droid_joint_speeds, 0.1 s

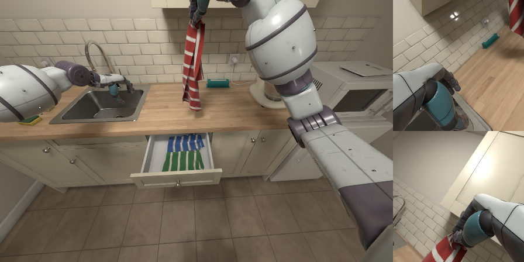R joints 91 27 -32 108 32 -71 30, 837 -57 1410, 66 25 -71, 67 25 70, 0, tips 21 47 154, 30 64 155, 6 62 155. L joints 105 58 -84 86 81 -38 5, 893 333 1062, 23 -10 -97, -88 41 -26, 64, tips 21 -15 153, 30 -100 155, 6 -100 154. Torso joints 482. Base. Head -5 45. Camera 196 -7 1448, 70 -6 -71, -9 -100 0

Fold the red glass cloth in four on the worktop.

[0.00, 0.00, 0.00, 0.00, 0.00, 0.00, 0.00, 1.00, 0.000, 0.000, 0.000, 0.000, 0.000, 0.000, 0.000, 0.000, 0.000, 0.00, 0.00, 0.00, 0.00, 0.00, 0.00, 0.00, 0.46, 0.000, 0.000, 0.000, 0.000, 0.000, 0.000, 0.000, 0.000, 0.000, 0.000, 0.000, 0.000, 0.00, 0.00, 0.00]
